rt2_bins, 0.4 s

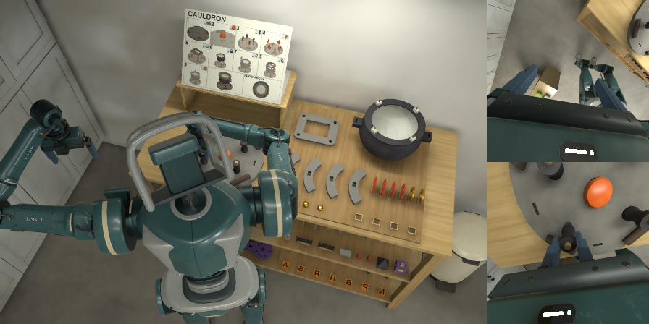R 479 1 87, 0 0 -100, -38 -92 0, 29. L 299 364 403, 0 0 -100, 0 -100 0, 110. Base. Camera -483 -111 1469, 55 -3 -84, -10 -99 -4

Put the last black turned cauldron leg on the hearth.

0 131 125 125 130 128 128 254 128 128 128 128 128 128 0 128 128 128
